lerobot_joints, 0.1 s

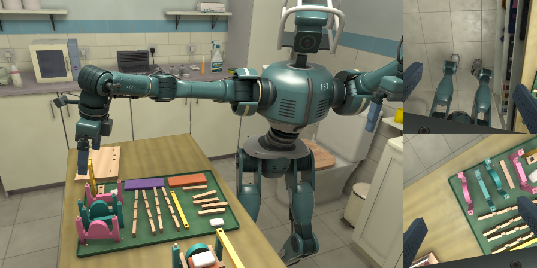R joints 115 69 -95 46 -108 105 -117, 411 -694 292, -1 -20 -98, -100 3 1, 110. L joints 134 12 -112 67 -46 98 -130, 477 62 406, 0 0 -100, 0 -100 0, 110. Torso joints 412. Base. Camera 1069 -476 691, -89 10 -45, 9 100 4
{"right_j1.pos": 115.0, "right_j2.pos": 69.5, "right_j3.pos": -95.0, "right_j4.pos": 45.7, "right_j5.pos": -108.2, "right_j6.pos": 104.6, "right_j7.pos": -116.8, "right_grip.pos": 100, "left_j1.pos": 134.5, "left_j2.pos": 12.2, "left_j3.pos": -112.2, "left_j4.pos": 67.2, "left_j5.pos": -46.4, "left_j6.pos": 98.3, "left_j7.pos": -130.5, "left_grip.pos": 100, "t1.pos": 412.0, "forward.pos": 0.0, "left.pos": 0.0, "turn_left.pos": 0.0}

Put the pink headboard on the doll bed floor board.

{"right_j1.pos": 114.9, "right_j2.pos": 69.6, "right_j3.pos": -94.9, "right_j4.pos": 45.8, "right_j5.pos": -108.2, "right_j6.pos": 104.6, "right_j7.pos": -116.7, "right_grip.pos": 84, "left_j1.pos": 134.5, "left_j2.pos": 12.2, "left_j3.pos": -112.1, "left_j4.pos": 67.2, "left_j5.pos": -46.4, "left_j6.pos": 98.3, "left_j7.pos": -130.5, "left_grip.pos": 100, "t1.pos": 412.0, "forward.pos": 0.2, "left.pos": 0.2, "turn_left.pos": 0.0}
